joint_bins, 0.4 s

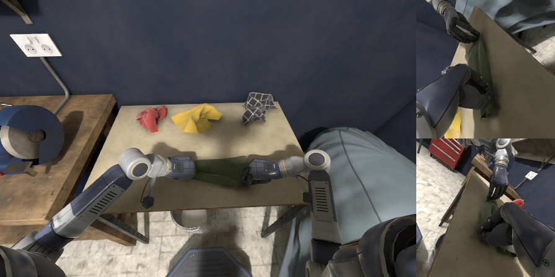R joints 81 17 -66 99 76 -100 -78, 369 -162 824, 6 37 -93, 16 92 37, 0, tips 13 42 124, 24 45 124, 4 51 127, -12 47 121, -28 49 109. L joints 61 42 -94 111 56 -62 -53, 415 63 825, 37 -1 -93, 0 100 -1, 0, tips 15 -40 124, 20 -54 125, 3 -49 126, -13 -47 122, -28 -49 110. Torso joints 545. Base. Head -3 50. Camera 109 -4 1402, 64 -3 -77, -5 -100 0

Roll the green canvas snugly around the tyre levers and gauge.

132 125 127 130 126 125 127 0 128 128 128 128 128 128 128 128 128 128 128 128 128 128 128 128 128 128 128 128 128 128 0 128 128 128 128 128 128 128 128 128 128 128 128 128 128 128 128 128 128 128 128 128
